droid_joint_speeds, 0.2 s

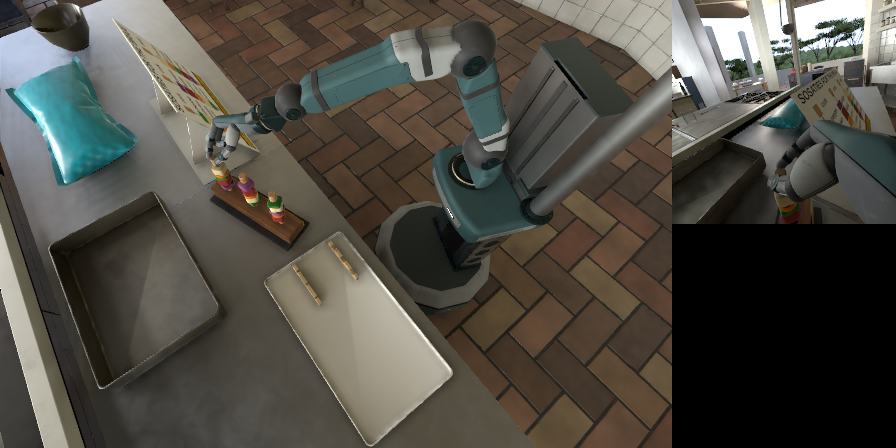R joints 8 20 91 8 65, 758 -66 181, 64 45 -62, 58 -81 0, 3, tips 16 34 124, 15 61 125, 7 45 63. Torso joints 504. Camera 583 477 810, -9 -43 -90, -97 23 -1

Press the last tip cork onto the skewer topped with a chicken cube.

[0.00, -0.01, 0.02, -0.01, 0.00, 1.00, 0.002, -0.038, 0.012, -0.003, 0.035, 0.013, 0.000, 0.000, 0.000, 0.000]
